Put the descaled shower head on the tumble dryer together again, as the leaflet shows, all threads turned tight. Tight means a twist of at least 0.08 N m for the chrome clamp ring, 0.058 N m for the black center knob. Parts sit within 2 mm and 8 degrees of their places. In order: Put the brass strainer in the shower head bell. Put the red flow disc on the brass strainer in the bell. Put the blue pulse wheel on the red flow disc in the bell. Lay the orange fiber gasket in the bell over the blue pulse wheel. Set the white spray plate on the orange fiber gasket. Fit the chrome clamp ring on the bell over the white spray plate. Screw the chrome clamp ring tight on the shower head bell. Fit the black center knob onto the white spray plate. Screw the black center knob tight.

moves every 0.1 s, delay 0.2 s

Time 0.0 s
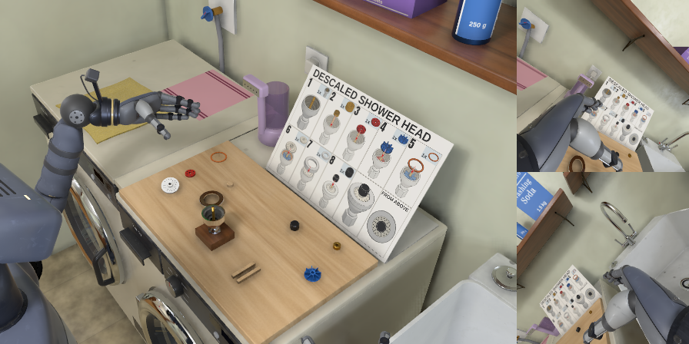C540 R531677363492510599600506507096t515488623i521606624m504606625r487607622l472604602e485748303 L455670497587524456454503411096t515512623i521394624m504394625r487393622l472396602e369730472

hold
R500498500 L500498500
R500492500e500492500 L500492500e500492500
R500484500e499483500 L500484500e500484500
R500477500e501477500 L500477499e500477501
R499473499e506475499 L499473499e500474503
R500475500e504477499 L500475500e500476502
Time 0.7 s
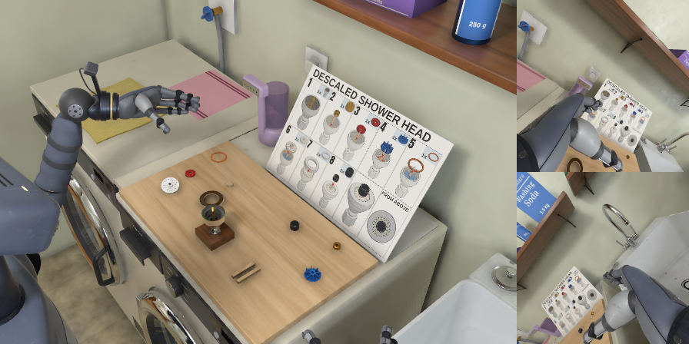C540 R532672363492510599600506507096t515488623i521606624m504606625r487607622l472604602e485744303 L455665497587524456454503411096t515512623i521394624m504394625r487393622l472396602e369726472

R500478500e501478500 L500478500e501478501
R500481500e498480500 L500480500e500480499
R500479500e499480500 L500479500e500480500
R500480500e499480500 L500480500e500480499
R500481500e498480501 L500481500e500481499
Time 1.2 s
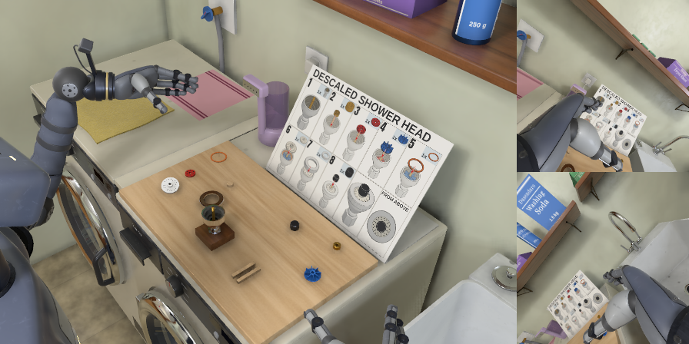C540 R531660363492510599600507507096t515488623i521606624m504606625r487607622l472604602e487732302 L455652497587524456454503411096t515512623i521394624m504394625r487393622l472396602e369713473

R500485500e493483501 L500485500e499484496
Re494491501 L500492500e499491496
hold
R500500500
hold
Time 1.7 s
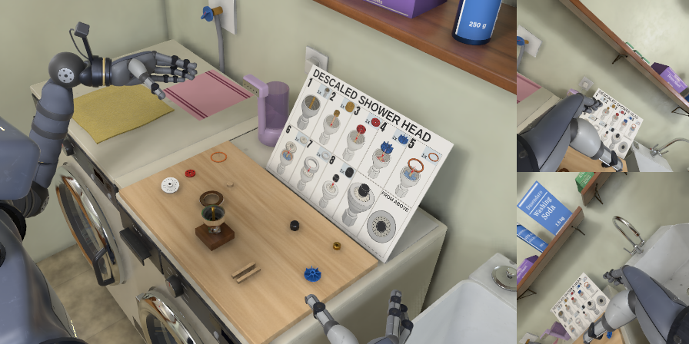C540 R531653363492510599600507507096t515488623i521606624m504606625r487607622l472604602e485723303 L455645497587524456454503411096t515512623i521394624m504394625r487393622l472396602e369704472

hold
hold
Li499500500m500504500
Li498500500m500524497r500516501l500505502
Li496500500m501551480r500543492l502529507
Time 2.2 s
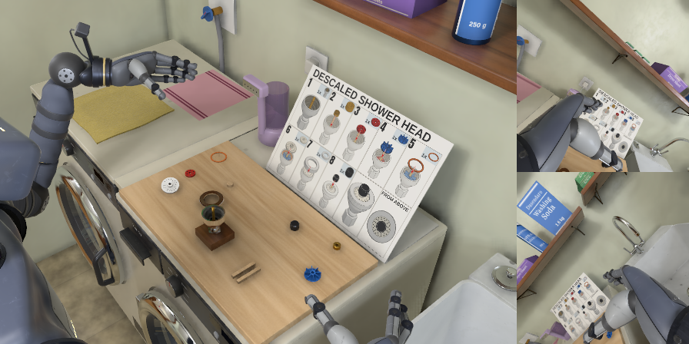C540 R531652363492510599600506507096t515488623i521606624m504606625r487607622l472604602e485723303 L455645497587524456454503411096t515512623i521394624m504394625r487393622l472396602e369705472

Li495500500m502556456r502563465l506558492
Lm502536456r503549448l507559464
Lm501513472r503524456l505535455
Lm501503491r501504479l501509468
Lm500501495l500499486
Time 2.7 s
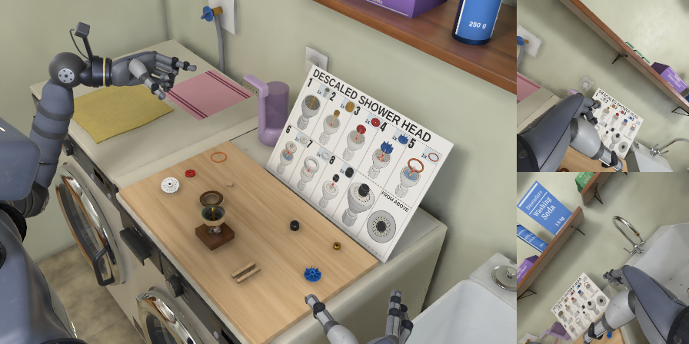C540 R531652363492510599600506507096t515488623i521606624m504606625r487607622l472604602e485723303 L455645497587524456454503411071t515512623i515396624m506455580r490460575l479462575e369705472

Lt500498501i500502501r500499496l500499494
L505504497501501502500t500490501i500511501
L512509492502502504500t500489501i500512501
L522516487503503507500t500486501i500512497r500500499
L531522482505504509500i500510489
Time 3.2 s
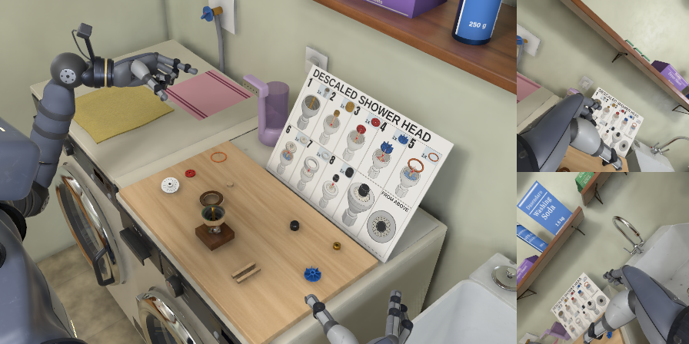C540 R531652363492510599600506507096t515488623i521606624m504606625r487607622l472604602e485723303 L458647495585527455453503412060t515506624i515406626m506456575r490459567l478461560e369704473

L536525480506504510500t500495499i501512482
L538526479507505511500t500500497i501510485
L538526478507505511500t500496493i501510492
L537527478507505511500t501490486i501511498
L537528478507505511500t500489484i500505500
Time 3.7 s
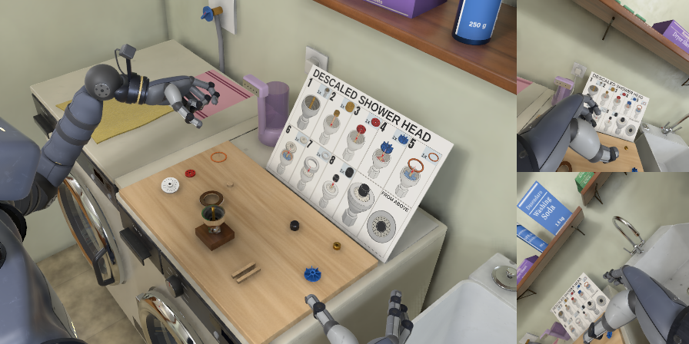C540 R531652363492510599600507507096t515488623i521606624m504606625r487607622l472604602e485723303 L474659486576545453446503416041t515496624i516423608m506456575r490460566l478461560e373702475

L538528478507505510500t500490487i500505500
L538527479508504510500t500491494i500502500
L537527479508504510500t501490498
L537527478508505510500t500499499i500503499m500500499r500500499l501500499
L538528478508505510500t500503500i500501500
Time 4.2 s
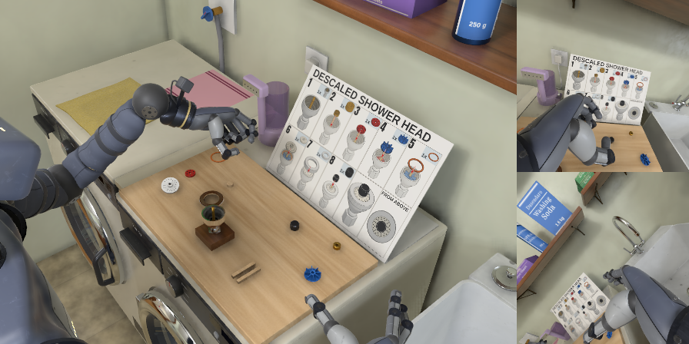C540 R531652363492510599600507507096t515488623i521606624m504606625r487607622l472604602e485723303 L496677474559567454437502422019t516478607i517432608m506457575r490460566l478461560e392700476

L538529478508505510500t501500500
L537529478509505509500t501498500
L537528478509505509500t501496500m500500501r500500501
L537529479509504509500t500499500i500501500
L537530479509504509500t500497499i501503499m500500499r500500499l500500499
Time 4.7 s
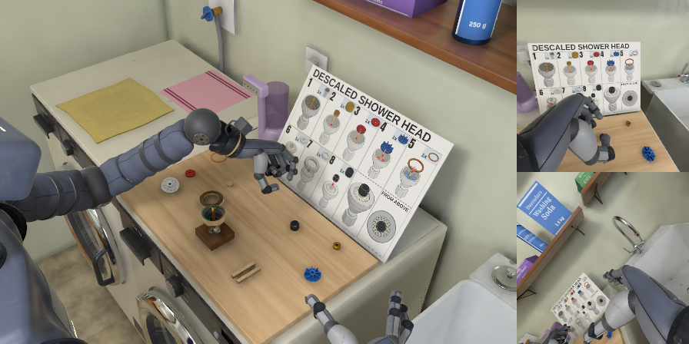C540 R532652363492510599600507507096t515488623i521606624m504606625r487607622l472604602e485723303 L514691463542581460430501428018t517477607i517433608m506457574r490460566l479461559e407698473

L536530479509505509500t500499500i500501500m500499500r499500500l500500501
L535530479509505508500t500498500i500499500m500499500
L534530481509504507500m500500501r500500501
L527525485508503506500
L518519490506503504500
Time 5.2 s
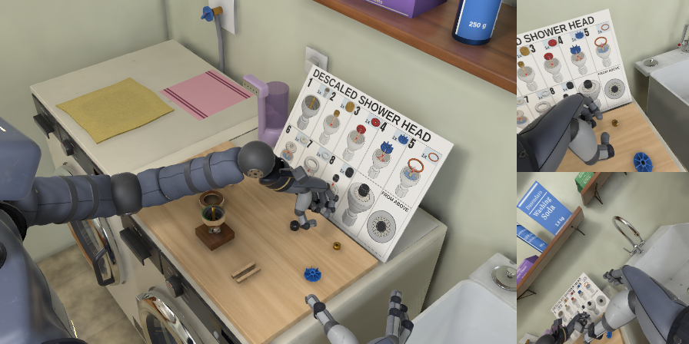C540 R531652363492510599600507507096t515488623i521606624m504606625r487607622l472604602e485723303 L535710452523593473423500436015t517474606i517433608m506456574r490460566l479461560e430694461

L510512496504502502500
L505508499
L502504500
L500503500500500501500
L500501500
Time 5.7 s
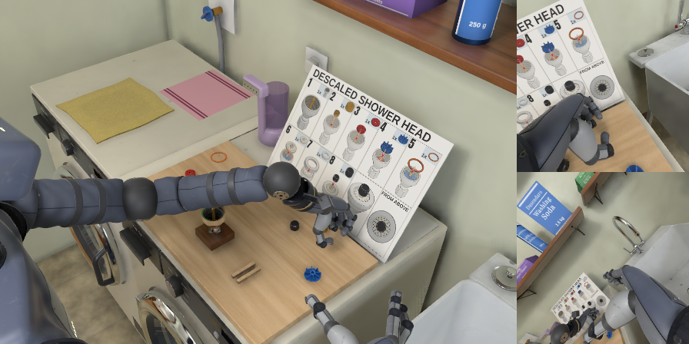C540 R531652363492510599600506507096t515488623i521606624m504606625r487607622l472604602e485723303 L541716450518596478421500438014t517474606i517432608m506456574r490460566l479461560e435692456

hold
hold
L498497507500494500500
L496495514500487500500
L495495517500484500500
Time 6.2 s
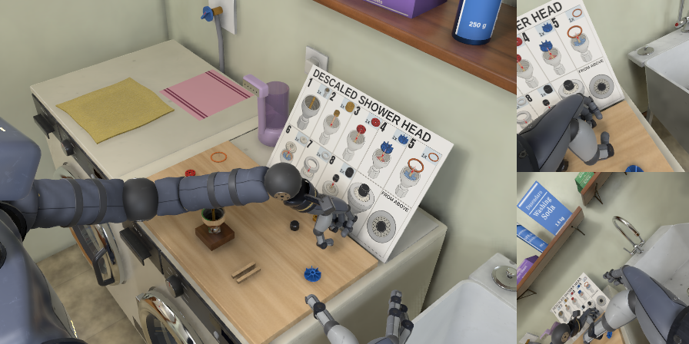C540 R531652363492510599600507507096t515488623i521606624m504606625r487607622l472604602e485723303 L541716451517596479423499436014t517474606i517432608m506456574r490460566l479461560e436692456

L494495518500483500500
L494495519500483500500
L494496519500483500500
L494497519501482500500
L495498519501482500500
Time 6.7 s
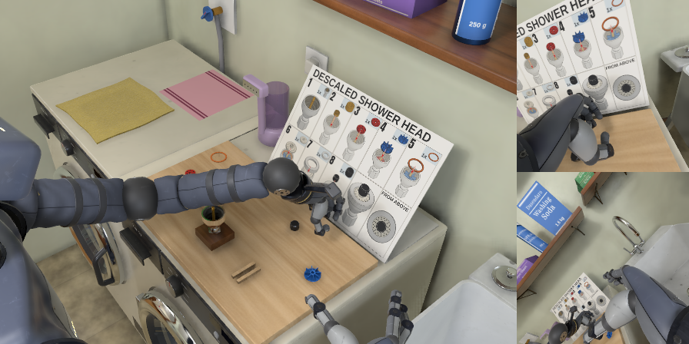C540 R531652363492510599600507507096t515488623i521606624m504606625r487607622l472604602e485723303 L538714461523596485447499415014t517474606i517432608m506456574r490460566l479461560e436692457

L495499519500483500500
L494501519500483500500
L494504516500485500500e503496500
L495506512500488500500
L497506508500491500500
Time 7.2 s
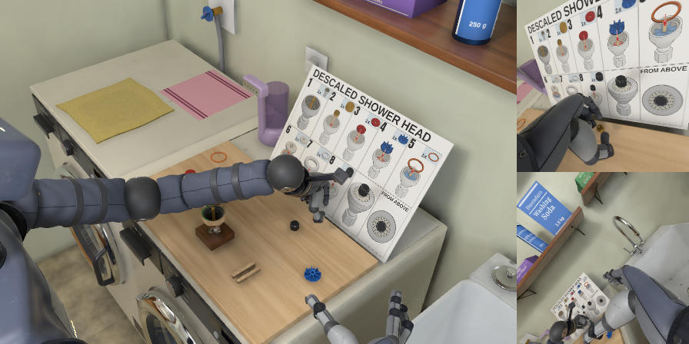C540 R531652363492510599600507507096t515488623i521606624m504606625r487607622l472604602e485723303 L535714470527596493474500403014t517474606i517432608m506456574r490460566l479461560e437691456

L498505503500495501500
L499503500500497501500
hold
hold
L500500500
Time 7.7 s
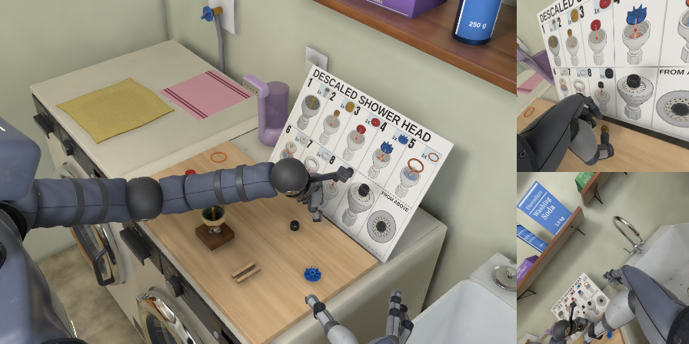C540 R532652363492510599600507507096t515488623i521606624m504606625r487607622l472604602e485723303 L534716473527596496486499401014t517474606i517432608m506456574r490460566l479461560e438690455

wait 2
L499506503
L497513506
L496518506
L497518505
L499515503
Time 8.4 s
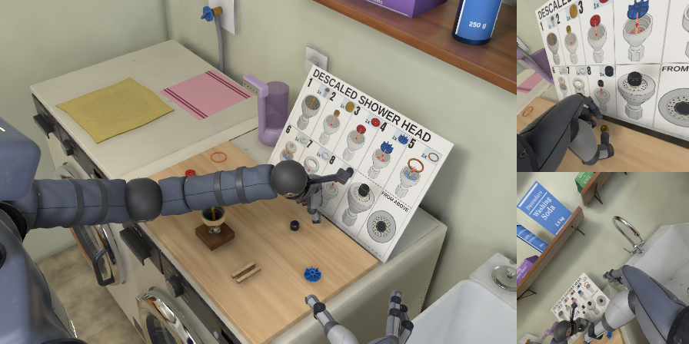C540 R531652363492510599600507507096t515488623i521606624m504606625r487607622l472604602e485723303 L533719474527596496486500401014t517474606i517432608m506456574r490460566l479461560e437691455

L499511501
L500506500
L500504501
hold
hold
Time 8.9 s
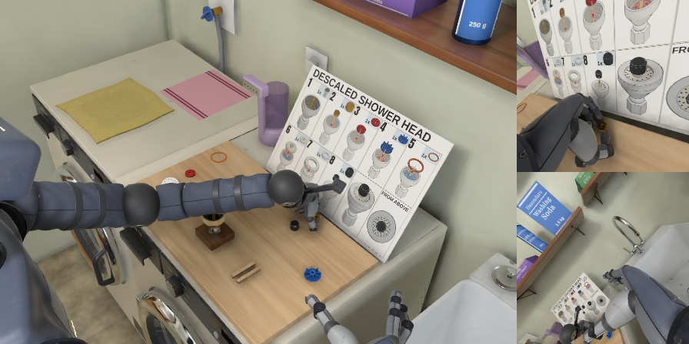C540 R532652363492510599600507507096t515488623i521606624m504606625r487607622l472604602e485723303 L533726476527596496486500401014t517474606i517432608m506456574r490460566l479461560e436694454

hold
hold
Lt500498500i500501500
Lt500495500i500505500
hold
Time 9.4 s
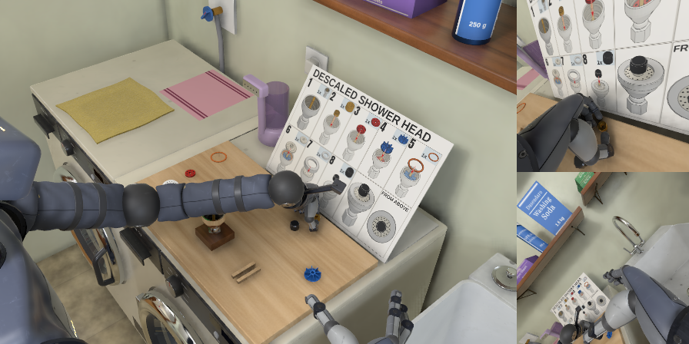C540 R531652363492510599600507507096t515488623i521606624m504606625r487607622l472604602e485723303 L533726476527596496486500401014t517474606i517432608m506456574r490460566l479461560e436694454

Li500505500
Lt500498500i500505500
Li500505500
Lt500501500i500501500
Lt500500499i500502499m500500499r500500499l500500499
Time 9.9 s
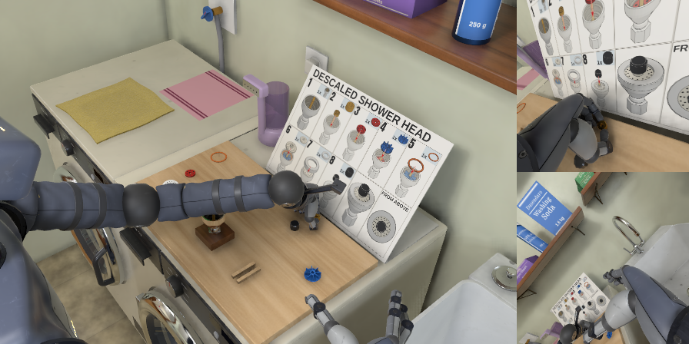C540 R531652363492510599600507507096t515488623i521606624m504606625r487607622l472604602e485723303 L533726476527596496486500401007t517469606i518438608m506457574r490460566l479461560e436694454

Lt501498498i501503498m500500497r500500497l500500497
L499497499
L497491499t501496499i501504499m500500497r500500497
L489483498500502500500t500497499m500500497r500500497l501499498
L479475496500506500500m500500497r500500497l501499498
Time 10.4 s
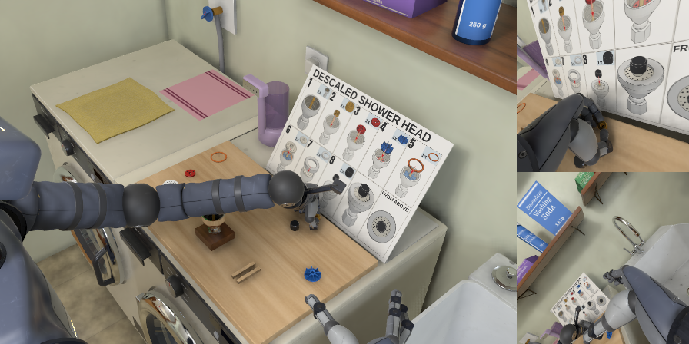C540 R532653363492510599600507507096t515488623i521606624m504606625r487607622l472604602e485723303 L532726475527596496486500401005t518468606i518440608m506457572r490460564l479460557e435694455

L467472494500509500500t499497499i500505498m500500497r500500497l501499498e473506524
L458473492500511500500m500500497r500500497l500500498e466507526
L453476491500513500500e462508525
L451479490500513500500m500500497r500499498l500500498e461507522
L450482489499513501500e460505520
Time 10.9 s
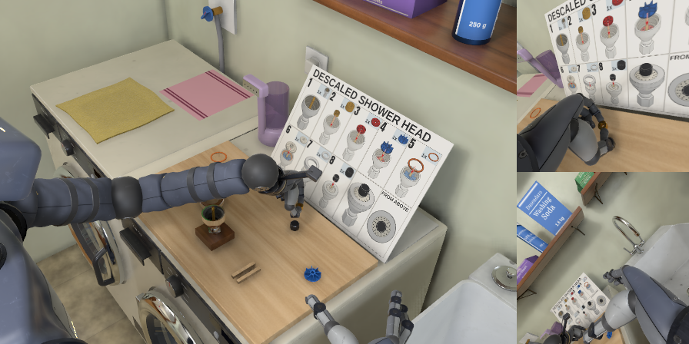C540 R531652363492510599600506507096t515488623i521606624m504606625r487607622l472604602e485723303 L517712472527596493472500404004t518468606i518440608m506456567r490460560l479460554e420698466

L449483489499513501500e460503518
L449486490500513501500m500499499r499499499l500499499e458502517
L449488490500513501500
L454490490499511500500
L462494492499509500500
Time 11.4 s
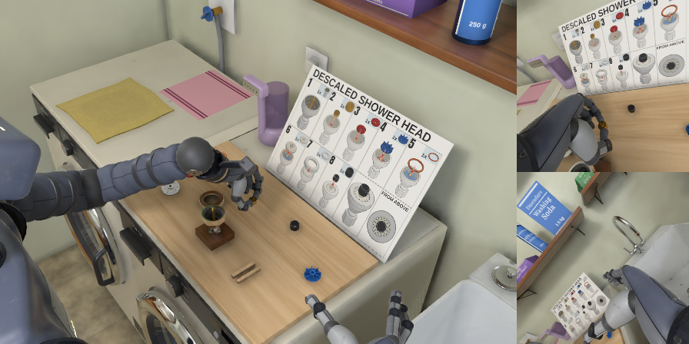C540 R531653363492510599600507507096t515488623i521606624m504606625r487607622l472604602e485723303 L493704466524596487452501412005t518468606i518440608m506456564r490459558l479459553e403699474

L475498495499506501500
L486500497500504501500
L493501498
L497501499
L499501500
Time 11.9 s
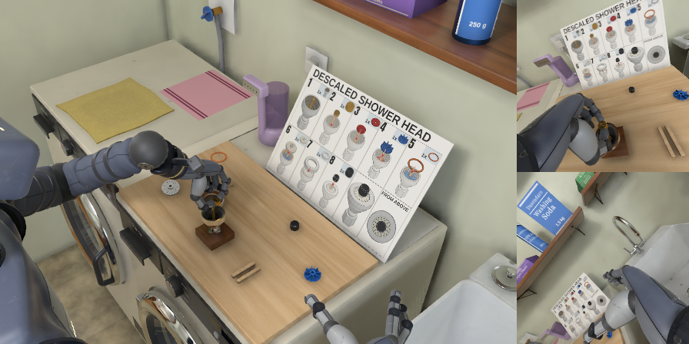C540 R531652363492510599600506507096t515488623i521606624m504606625r487607622l472604602e485723303 L475701462522596484440500420005t518468606i518440608m506455564r490458558l478458552e387699477

L499501500499501500500
hold
hold
hold
L499501499502500500500
